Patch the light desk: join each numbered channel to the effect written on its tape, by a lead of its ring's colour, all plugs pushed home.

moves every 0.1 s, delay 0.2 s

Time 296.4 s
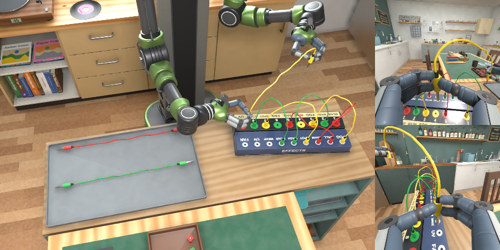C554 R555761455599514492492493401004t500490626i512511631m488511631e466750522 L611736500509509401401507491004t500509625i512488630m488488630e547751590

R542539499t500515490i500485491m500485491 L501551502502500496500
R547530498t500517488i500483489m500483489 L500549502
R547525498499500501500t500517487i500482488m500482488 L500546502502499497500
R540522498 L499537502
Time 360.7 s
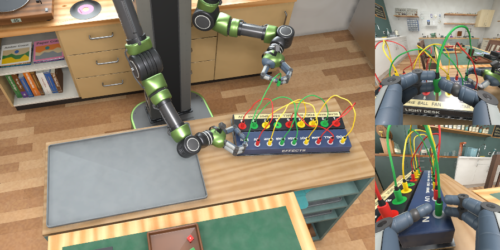C554 R555798453599515492494488401021t500482628i512520630m488519630e459740500 L588766500510513401401509491004t500510625i512489630m488489630e518749583

R457490504 L499500500
R450487505 L499503496
R445485505 L500508490
R443482506500501500500 L501517479
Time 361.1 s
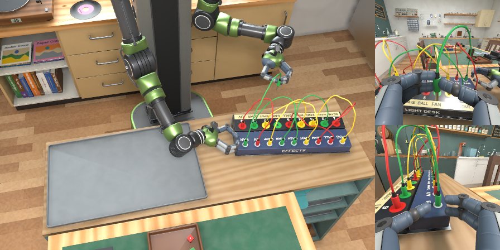C554 R546797454598515492494488401022t500480629i512519630m488519631e453744506 L588766500510513401401509491004t500510625i512489630m488489630e518749583

R444478506500503500500 L502525470
R447471506500506499500 L503532462
R451464505500508499500 L503536459
R456459506500510499500 L503536460
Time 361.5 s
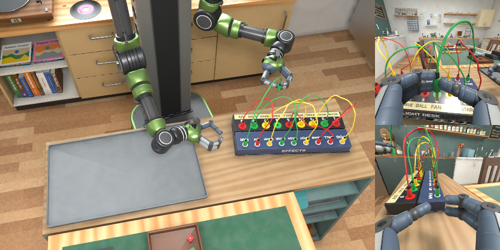C554 R529792455598516491493488401022t500480629i512519630m488519631e443749517 L588770494510512401401509491004t500510625i512489630m488489630e521750583

R462457505500511499500 L503533463
R470464505500510500500 L502528470
R478472504499508499500 L501523476
R487483503 L501517483
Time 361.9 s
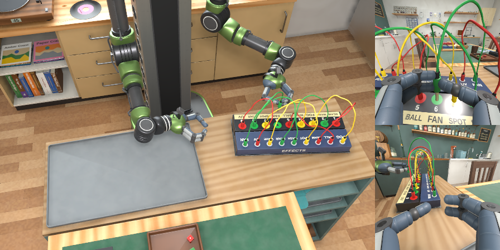C554 R515780456597515482483488402022t500480629i512519630m488519631e436751531 L589781482510512401401509491004t500510625i512489630m488489630e529751582

R493491501 L501512488
L500507494
R499498500500500500500
Lt500487492i500513491m500514492
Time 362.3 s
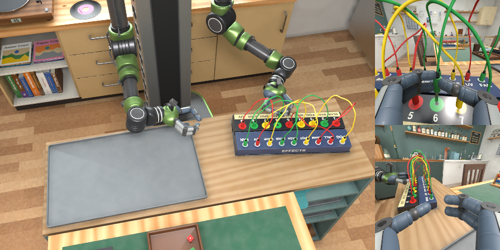C554 R510773457596515475477488403022t500480629i512519630m488519631e434752537 L590787475510512401401509491003t500510625i512490630m488488630e534752579

Lt500489494i500510493m500512493
hold
hold
hold
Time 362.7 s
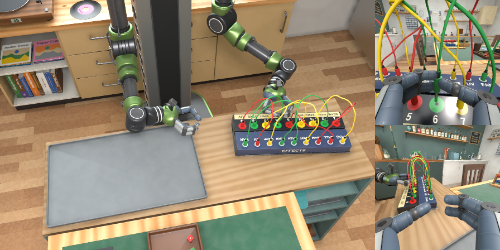C554 R510773457596515475477488403022t500480629i512519630m488519631e434752537 L590788475510513401401509491003t500510625i512491630m488488630e535752579

L500501500498500500500
L500503500497500501500
L500506500496500503500
L501508500495500504500
L501509501
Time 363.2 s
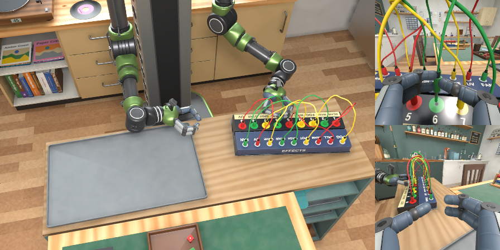C554 R510773457596515475477488403022t500480629i512519630m488519631e434752537 L590789474510511401401508491003t500510626i512491630m488488630e535752578

L500508501497500502500
L500506501
L500505501
hold
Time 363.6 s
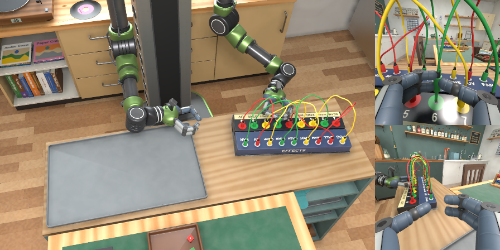C554 R510773457596515475477488403022t500480629i512519630m488519631e434752537 L590791474510507401401504491003t500510626i512491630m488488630e537752577

hold
L500500500
Lt500488493i500511493m500513493
Lt500486491i500513492m500515492
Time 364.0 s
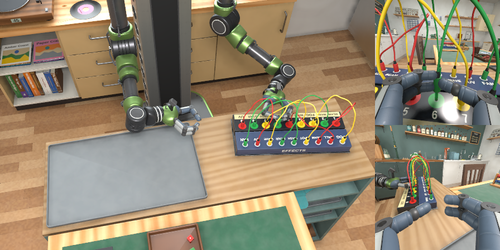C554 R510773457596515475477488403022t500480629i512519630m488519631e434752537 L590792474510507401401504491003t500510626i512491630m488488630e538752576

Lt500484489i500514490m500516490
Lt500483488i500515490m500517490
L500501500
L500504500
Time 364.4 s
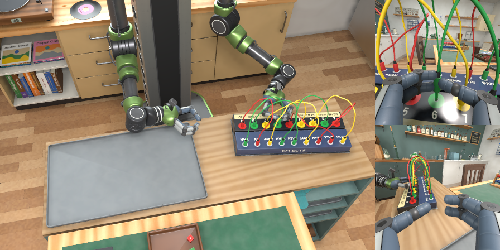C554 R510773457596515475477488403022t500480629i512519630m488519631e434752537 L590792474510507401401504490003t500510626i512491630m488488630e538752576

L500508500
L500511500
L499513501
R500500501 L499516501
L498520502
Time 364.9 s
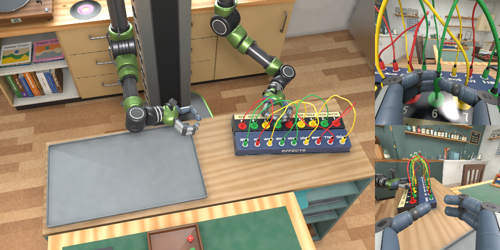C554 R509773457596515475477488403022t500480629i512519630m488519631e434752537 L590794474510507401401504490003t500510626i512490630m488489630e539752576

L499518501
L498519501
L498514500
L498511500
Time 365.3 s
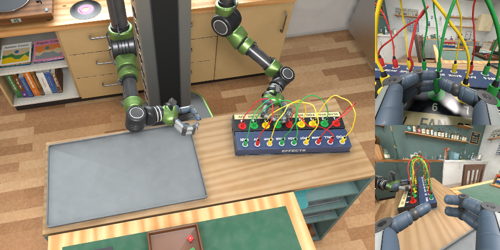C554 R509773457596515475477488403022t500480629i512519630m488519631e434752537 L590797475510506401401504490003t500510626i512491630m488488631e540752575

hold
hold
hold
L499508500m500517489
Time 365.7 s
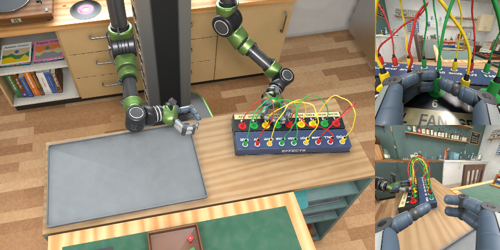C554 R509773457596515475477488404022t500480629i512519630m488519631e434752537 L590798475510505401401505490003t500509626i512490630m488488631e541752574

L499505500t500489493i500510493m500512492
L500503499t500501500i500499498m500501497
L500501499t500510504i500491501m500493500
Lt500511504i500490501m500492500
Lt500512505i500489502m500492501
L499498503t500506502i500494501m500496501
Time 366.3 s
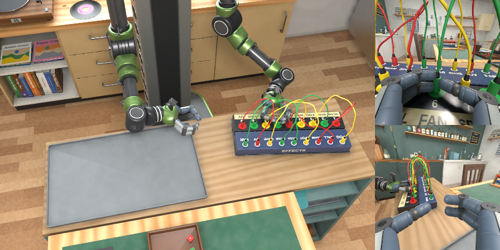C554 R509773457596515475477488403022t500480629i512519630m488519631e434752537 L590798475510507401401504491006t500511625i512489629m488487630e540752575

L499497508t500501500i500498500
L499496515499500500500m500497501
L498496523i500501500m500499500
L496494532t500499500m500501500
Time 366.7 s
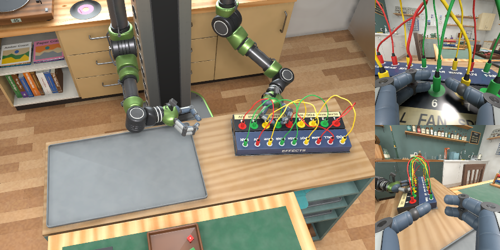C554 R510773457596515475477488403022t500480629i512519630m488519631e434752537 L590798475510507401401504490024t500522630i512480631m488481630e540752575

L495491539m500501500
L495485543
L494479544
L495469540
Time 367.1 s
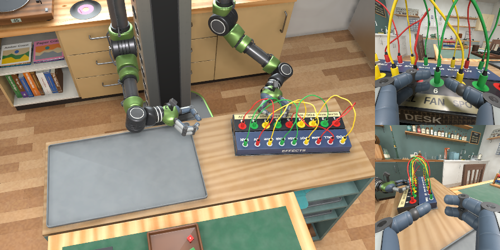C554 R510773457596515475477488403022t500480629i512519630m488519631e434752537 L589797483510507401401504490022t500520629i512481630m488481631e535752578

L496460534
L497453527
L497452521
L497459515
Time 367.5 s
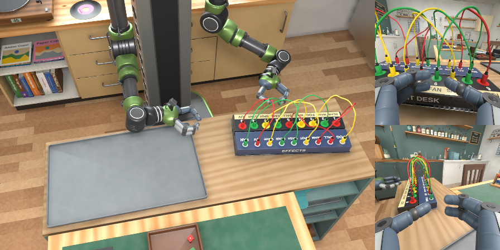C554 R510773457596515475477488403022t500480629i512519630m488519631e434752537 L588789496510507401401504490022t500520629i512481630m488481631e526751581

L498469511
L499481507
L499490504
hold
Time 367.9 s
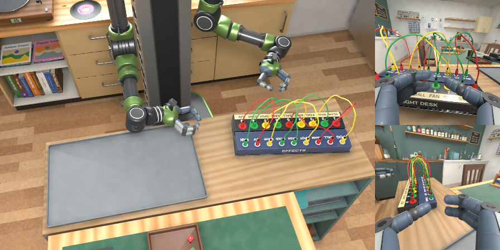C554 R510773457596515475477488403022t500480629i512519630m488519631e434752537 L587776501510507401401504490022t500520629i512481630m488481631e519750582

hold
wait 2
R498496501t500491500i500508500m500508500 L500496501t500509500i500492500m500492500
R497491501t500483505i500517505m500517505 L500493501t500517505i500483505m500483505
R495483502t500479514i500522514m500522514 L500487501t500521514i500478514m500478514
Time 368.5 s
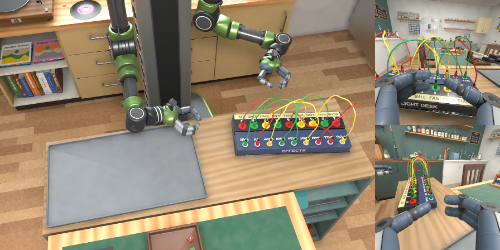C554 R510773457596515475477488403022t500480629i512519630m488519631e434752537 L587774502510506401401504490022t500520629i512481630m488481631e518749582

R494475503 L500482501t500515513
R492468503i500509509 L500476501t500508509i500491509
R491464503t500496503i500503503m500503503 L499472501t500504503i500497503m500497503
R491463504 L499472501
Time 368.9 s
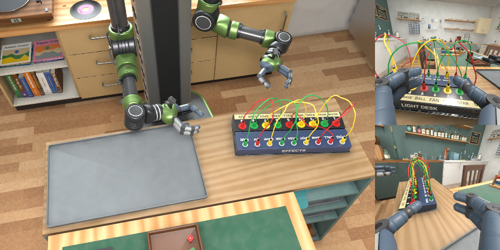C554 R509769457596515475477488403063t500460641i512540642m488540642e434752538 L587771502510506401401504490063t500540641i512460642m488460642e518749582

R491465504 L499474501t500502501
R493471503 L499479501
R495479502 L500484501
R497487501 L500490501
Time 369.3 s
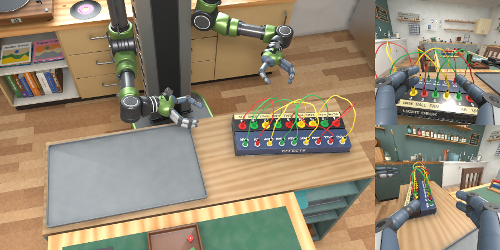C554 R506759458596515475477488403069t500456644i512543645m488543645e434752540 L587763502510507401401504490070t500544644i512457645m488457645e517749582

hold
hold
hold
hold
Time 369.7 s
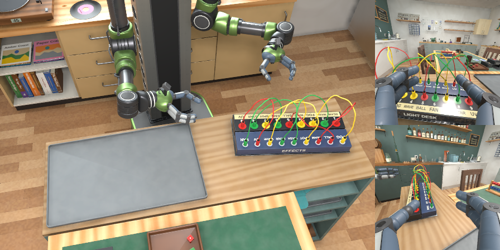C554 R505753458596515475477488403070t500456644i512543645m488543645e434752540 L587759502510507401401504490070t500544644i512457645m488457645e516749582

hold
hold
hold
hold
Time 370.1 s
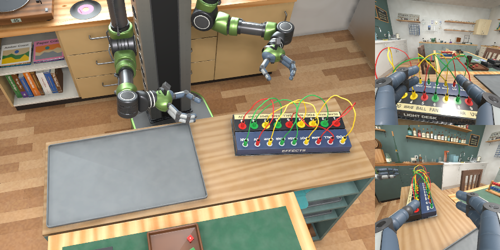C554 R505753458596515475477488403070t500456644i512543645m488543645e434752540 L587759502510506401401504490070t500544644i512457645m488457645e516749582

hold
hold
hold
hold
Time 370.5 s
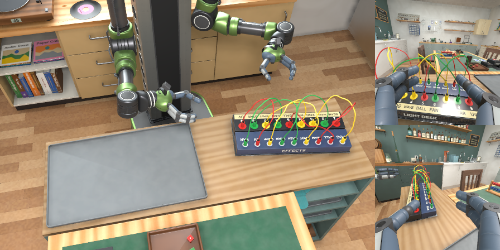C554 R505753458596515475477488403070t500456644i512543645m488543645e434752540 L587759502510506401401504490070t500544644i512457645m488457645e516749582

done
